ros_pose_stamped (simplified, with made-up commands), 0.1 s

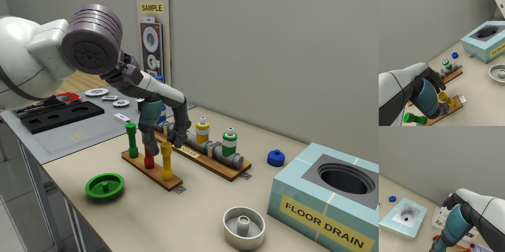R 694 0 355, 0 0 -100, 100 0 0, 119, tips 21 -14 152, 30 130 154, 6 130 155. L 571 420 110, -1 0 -100, -99 -10 1, 37, tips 22 -29 153, 34 -86 155, 9 -87 154. Base. Camera 311 22 379, 57 69 -43, 77 -64 0
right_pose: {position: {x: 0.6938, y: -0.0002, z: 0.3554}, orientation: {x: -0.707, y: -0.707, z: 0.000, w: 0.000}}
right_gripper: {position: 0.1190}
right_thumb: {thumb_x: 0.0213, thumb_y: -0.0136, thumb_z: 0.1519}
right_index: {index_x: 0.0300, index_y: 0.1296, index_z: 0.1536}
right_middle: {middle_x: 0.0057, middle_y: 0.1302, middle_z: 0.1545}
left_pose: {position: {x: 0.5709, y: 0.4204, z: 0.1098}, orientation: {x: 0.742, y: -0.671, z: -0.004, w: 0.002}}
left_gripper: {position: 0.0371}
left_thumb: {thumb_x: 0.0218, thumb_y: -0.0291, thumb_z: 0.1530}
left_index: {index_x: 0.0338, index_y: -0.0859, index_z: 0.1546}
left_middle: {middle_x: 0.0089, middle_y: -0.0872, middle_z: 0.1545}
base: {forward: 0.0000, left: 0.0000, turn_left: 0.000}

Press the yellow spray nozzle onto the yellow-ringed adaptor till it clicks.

right_pose: {position: {x: 0.6940, y: -0.0003, z: 0.3555}, orientation: {x: -0.708, y: -0.707, z: 0.000, w: 0.000}}
left_pose: {position: {x: 0.5703, y: 0.4197, z: 0.1038}, orientation: {x: 0.741, y: -0.671, z: -0.003, w: 0.002}}
left_gripper: {position: 0.0186}
left_thumb: {thumb_x: 0.0218, thumb_y: -0.0391, thumb_z: 0.1530}
left_index: {index_x: 0.0338, index_y: -0.0749, index_z: 0.1546}
left_middle: {middle_x: 0.0089, middle_y: -0.0762, middle_z: 0.1545}
